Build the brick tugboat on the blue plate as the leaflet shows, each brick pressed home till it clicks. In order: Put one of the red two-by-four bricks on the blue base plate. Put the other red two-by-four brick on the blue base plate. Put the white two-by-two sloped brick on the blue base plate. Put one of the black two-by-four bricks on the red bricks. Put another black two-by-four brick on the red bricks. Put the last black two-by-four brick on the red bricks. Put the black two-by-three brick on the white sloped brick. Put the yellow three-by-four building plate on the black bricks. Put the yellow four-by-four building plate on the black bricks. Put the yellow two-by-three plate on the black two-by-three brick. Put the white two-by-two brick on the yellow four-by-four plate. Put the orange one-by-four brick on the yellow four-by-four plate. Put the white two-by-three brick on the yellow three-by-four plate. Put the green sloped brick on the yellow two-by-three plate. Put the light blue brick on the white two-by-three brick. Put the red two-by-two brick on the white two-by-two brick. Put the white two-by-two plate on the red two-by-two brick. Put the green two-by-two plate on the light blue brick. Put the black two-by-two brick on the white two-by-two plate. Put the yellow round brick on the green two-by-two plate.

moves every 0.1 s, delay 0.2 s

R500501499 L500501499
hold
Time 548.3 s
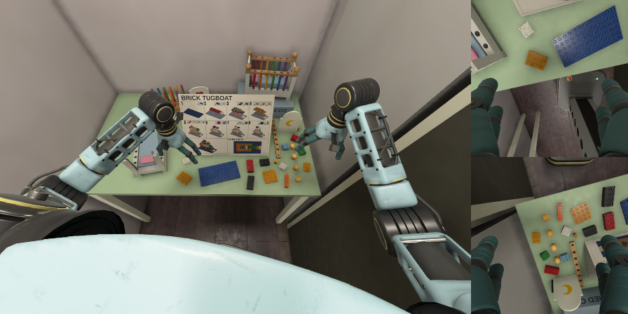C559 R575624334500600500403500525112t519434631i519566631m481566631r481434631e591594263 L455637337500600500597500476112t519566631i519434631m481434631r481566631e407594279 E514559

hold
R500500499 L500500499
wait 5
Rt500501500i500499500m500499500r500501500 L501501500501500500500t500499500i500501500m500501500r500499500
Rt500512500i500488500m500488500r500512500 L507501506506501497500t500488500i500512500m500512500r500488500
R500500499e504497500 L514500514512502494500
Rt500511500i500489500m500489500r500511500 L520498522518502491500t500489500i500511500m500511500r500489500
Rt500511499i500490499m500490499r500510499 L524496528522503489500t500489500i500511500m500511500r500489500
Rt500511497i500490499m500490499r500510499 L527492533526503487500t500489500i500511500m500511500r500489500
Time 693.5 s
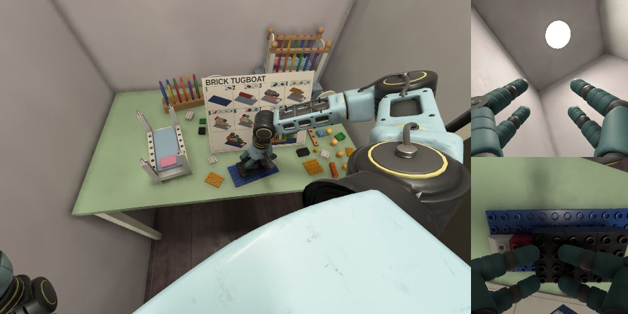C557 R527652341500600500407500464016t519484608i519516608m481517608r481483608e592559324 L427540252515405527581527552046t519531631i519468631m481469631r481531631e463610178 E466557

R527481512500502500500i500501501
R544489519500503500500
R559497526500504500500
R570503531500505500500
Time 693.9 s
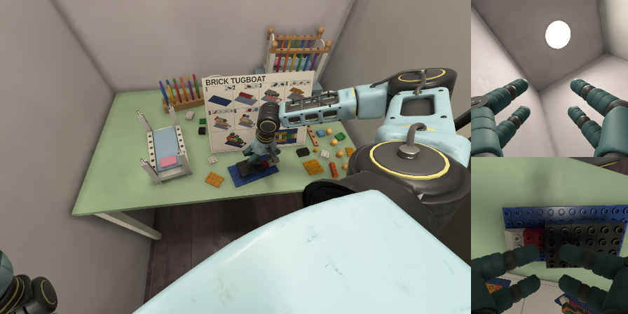C557 R531645343500600500406500465018t519483608i519517609m481517609r481483609e596556321 L427540252515405527581527552046t519531631i519468631m481469631r481531631e463610178 E466557

R576505534500505499500
R577506534501505499500
R574506532501505499500
R565509528501505499500
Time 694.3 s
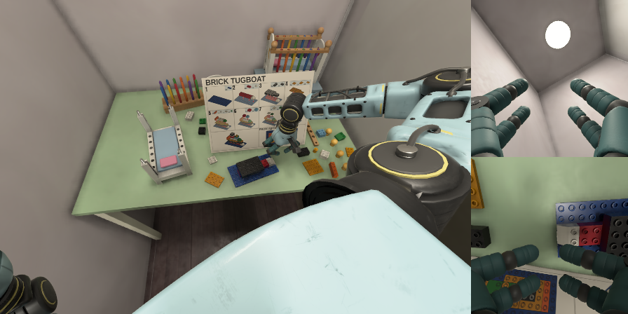C557 R552645352499600500405499469018t519483608i519517609m481517609r481483609e604551313 L427539252515405527581527552046t519531631i519468631m481469631r481531631e462610178 E466557

R553514523
R537520516
R523524510500501500500
R511522505500501500500
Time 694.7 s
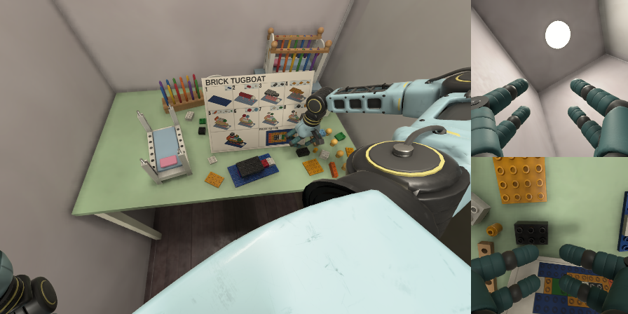C557 R574647362500600500403500474018t519483608i519517609m481517609r481483609e607549309 L427539252515405527581527552046t519531631i519468631m481469631r481531631e462610178 E466557

R504514502
R501507500
hold
hold
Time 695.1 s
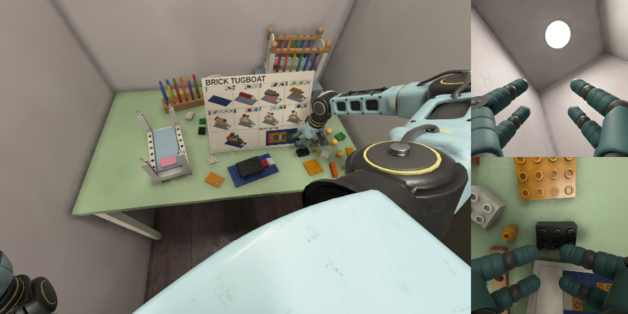C557 R580654365499600499403499475018t519483608i519517609m481517609r481483609e605551311 L427539252515405527581527552046t519531631i519468631m481469631r481531631e462610177 E466557

hold
R500506499
R500510498
R500512498
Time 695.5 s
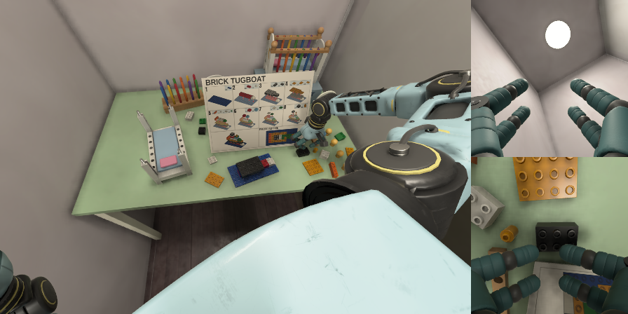C557 R580655365500600500403500476018t519483608i519517609m481517609r481483609e605551311 L427539252515405527581527552046t519531631i519468631m481469631r481531631e462610178 E466557

R499510499
R499507500
R499505500
R500504499
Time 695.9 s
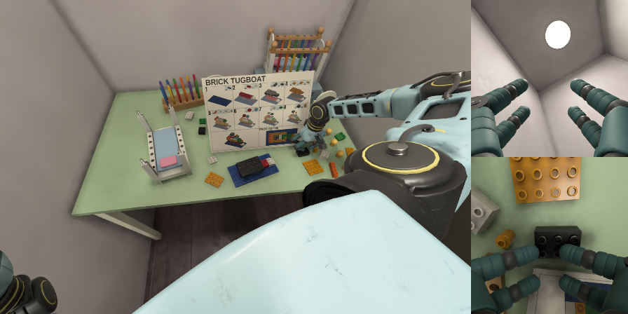C557 R580658364500600500403500475018t519483608i519517609m481517609r481483609e604552312 L427539252515405527581527552046t519531631i519469631m481469631r481531631e462610178 E466557

hold
hold
Rt500504500i500496500m500495500r500505500
hold
Rt500501500i500498499m500498499r500502499
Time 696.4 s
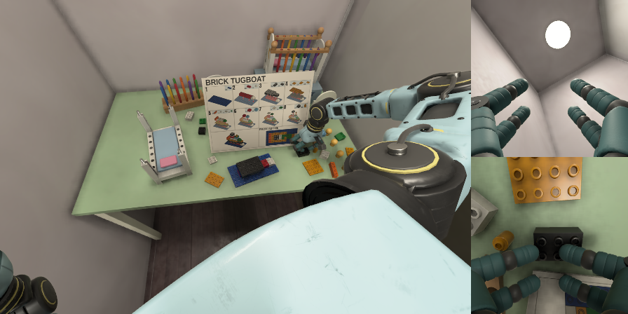C557 R580659364500600500403500476018t519483608i519517609m481517609r481483609e604553313 L427540252515405527581527552046t519531631i519468631m481469631r481531631e462610178 E466557

Rt500505496i500491494m500491494r500509494
R500500500t500508494i500488491m500488491r500512491
R500497500i500487491
R500494500t500508495i500488492m500495497r500505497
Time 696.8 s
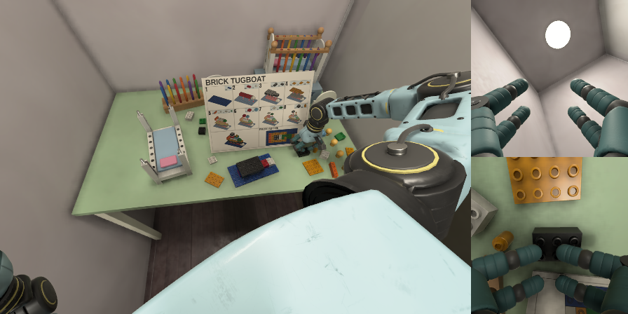C557 R580659364500600500403500476013t519485608i519514608m481512608r481488608e604553313 L427540252515405527581527552046t519531631i519468631m481469631r481531631e463610178 E466557

R500489499t500507496i500489493m500498500r500502500
R500485499t500506496i500490493m500499500r500501500
R499483499t500505497i500491494m500500501r500500501
R499484500t500504498i500492495m500501501r500499501
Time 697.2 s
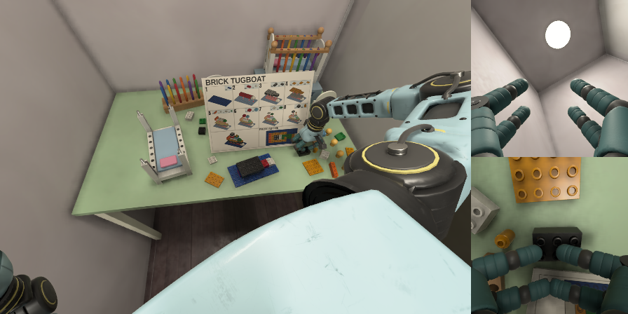C557 R580657364500600500403500476012t519486608i519514609m481506604r481494604e605552312 L427540252515405527581527552046t519531631i519468631m481469631r481531631e463610178 E466557

R500489500
Ri500493495m500501500r500499500
Rt500504498i500494496m500501500r500499500
R500500499t500503498
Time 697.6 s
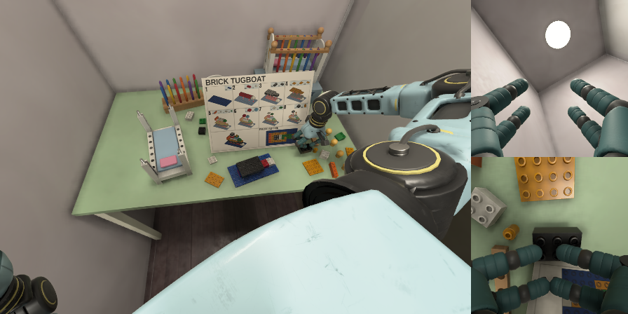C557 R580652364500600500403500476012t519486608i519514609m481507605r481493605e606550310 L427540252515405527581527552046t519531631i519469631m481469631r481531631e462610178 E466557

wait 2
R496489498t500504498i500493496
R490479496
R475474490501498500500
R458476484500496500500
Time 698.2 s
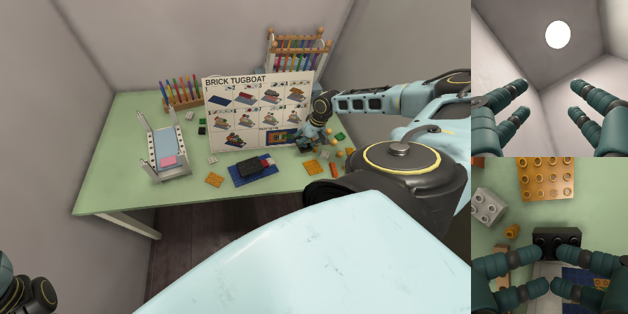C557 R580651364500600500403500476012t519486609i519514609m481508605r481492605e607549310 L427539252515405527581527552046t519531631i519468631m481469631r481531631e462610177 E466557

R441481478500495500500
R429484475500494500500
R425487473500494500500
R428490474500494500500
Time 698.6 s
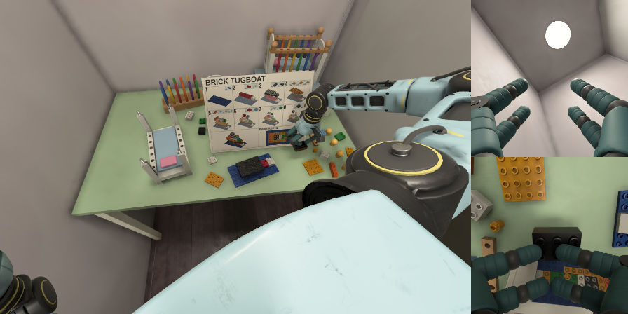C557 R569643360500600500404500472012t519485609i519514609m481508605r481492605e608548308 L427539252515405527581527552046t519531631i519468631m481469631r481531631e462610178 E466557

R440498478500495500500
R453506482500496500500
R469516488499497500500
R482521492499498501500
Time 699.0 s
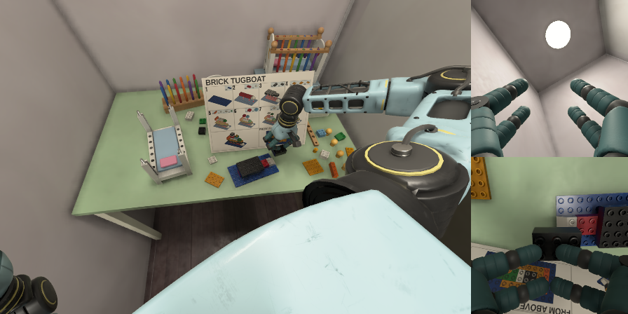C557 R545639352501600501406501466012t519485609i519514609m481508605r481492605e603551314 L427540252515405527581527552046t519531631i519468631m481469631r481531631e463610178 E466557

R492518496
R497511498
hold
hold
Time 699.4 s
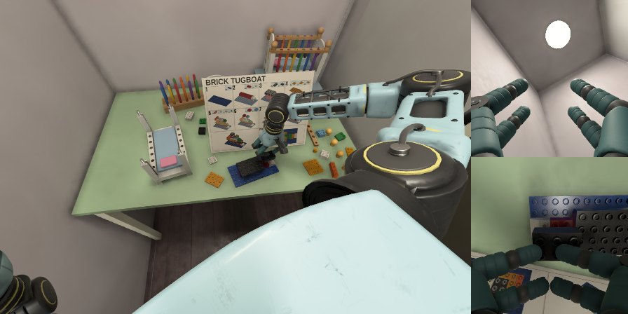C557 R537644349500600500407500464012t519485609i519514609m481508605r481492605e598556319 L427540252515405527581527552046t519531631i519468631m481469631r481531631e463610177 E466557

hold
R501502501501500500500
R501505501
R502510501
R501514500
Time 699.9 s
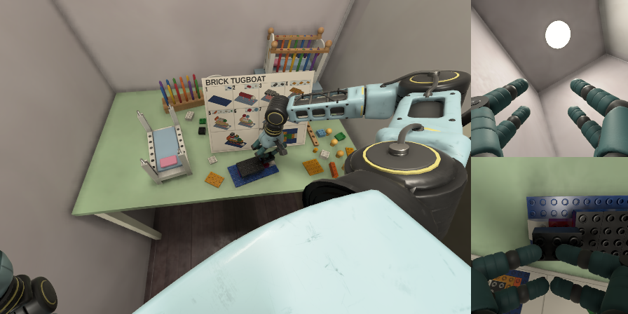C557 R537645349500600500407500464012t519485609i519514609m481508605r481492605e598556319 L427540252515405527581527552046t519531631i519468631m481469631r481531631e463610178 E466557

R500515500
R499514499
R498511499
R497507498
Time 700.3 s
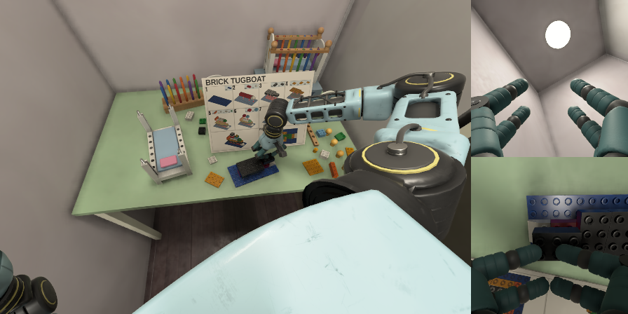C557 R537649349500600500407500464012t519485609i519514609m481508605r481492605e597557319 L427540252515405527581527552046t519531631i519468631m481469631r481531631e463610178 E466557

R497504499
R498502500
R499502500
R500502499
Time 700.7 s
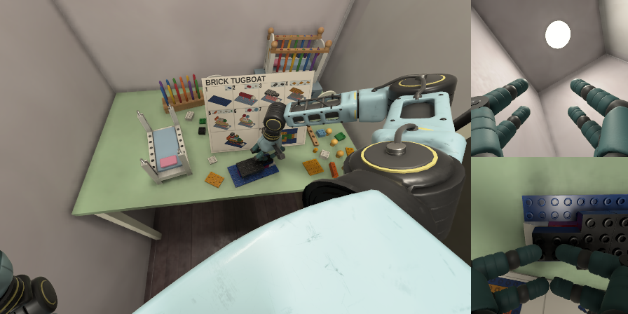C557 R537652349500600500407500464012t519485609i519513609m481508605r481492605e596559320 L427540252515405527581527552046t519531631i519468631m481469631r481531631e463610178 E466557

R500502498
R501502497
R500502498
R500503499500500499500
R499508500502500496500
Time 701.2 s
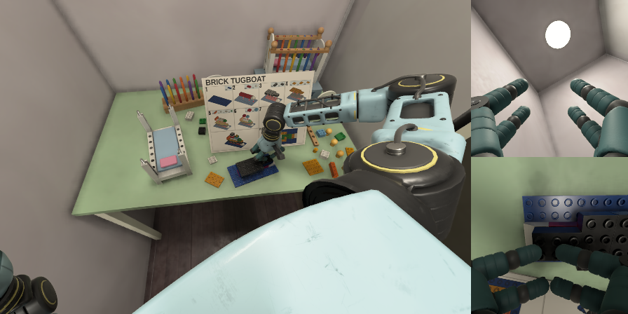C557 R537652349500600501407500464012t519485609i519513609m481508605r481492605e596559320 L427540252515405527581527552046t519531631i519468631m481469631r481531631e463610178 E466557

R499512500503500493500e487506509
R499515500503500493500e487507509
R499516500t500506496m500499499r500501499
R500515501t500508496i500492496m500496498r500504498
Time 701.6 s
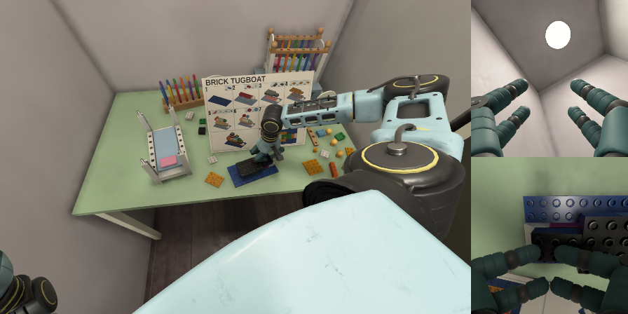C557 R537653349505600502407505464012t519484609i519512607m481508605r481492605e595560321 L427540252515405527581527552046t519531631i519468631m481469631r481531631e462610178 E466557

R501513501t500510495i500489494m500494496r500506496
R501506501499500504500t500512494i500486492m500492494r500508494
R501500501498500508500
R501498501498500508500
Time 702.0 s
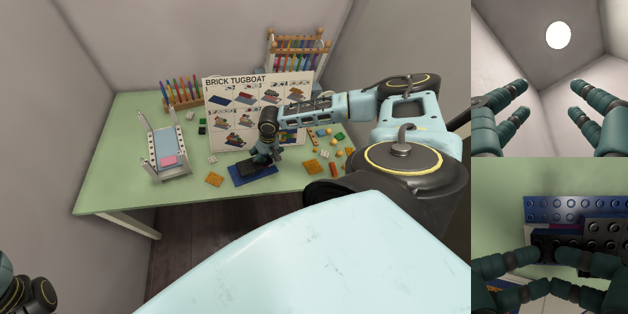C557 R537654350508600503407508464013t519484607i519513605m481506604r481494604e593560324 L427540252515405526581527552046t519531631i519468631m481469631r481531631e463610179 E466557

hold
R500499500t500510494i500486490m500495496r500505496
Rt500508495i500487491m500497498r500503498
Rt500507496i500489492m500499499r500501499
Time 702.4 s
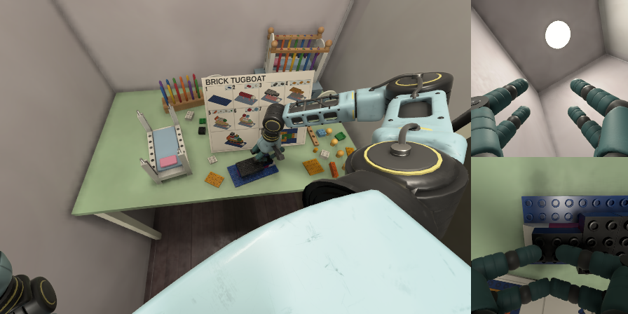C557 R537653349501600500407501463012t519485608i519513608m481506604r481495604e595558321 L427539252515405527581527552046t519531631i519468631m481469631r481531631e462610178 E466557

Rt500506497i500490494m500499500r500501500
Rt500505497i500491494m500501500r500499500
Ri500492494m500501500r500499500
Rt500503498i500496497
R500500500t500500499i500500499m500499500r500501500
Rt500498500i500502500m500501500r500499500
Rt500496500i500504500m500503500r500497500
Rt500497500
Rt500499500m500507502r500493502
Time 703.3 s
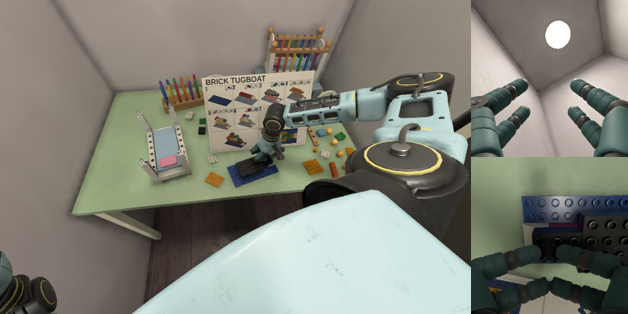C557 R537652349500600501407500463014t519484608i519514608m481508605r481492605e596558321 L427539252515405527581527552046t519531631i519468631m481469631r481531631e462610178 E466557

hold
Rm500505502r500495502
R500499499i500501501
R500495499
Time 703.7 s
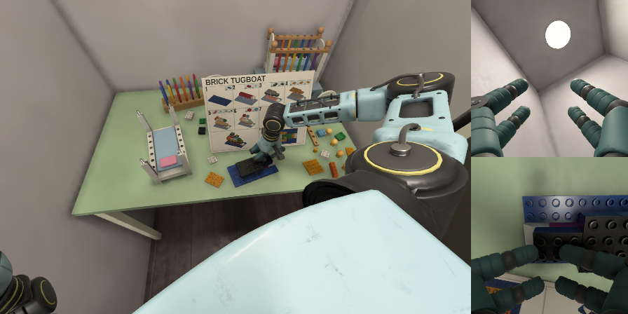C557 R537652349500600500407500463019t519482608i519517608m481514606r481486606e596558321 L427539252515405527581527552046t519531631i519468631m481469631r481531631e462610178 E466557

R499489499500501500500
R496482498500502500500m500501501r500499501
R486480494500506500500
R473485488500513500500t500500501m500501502r500499502
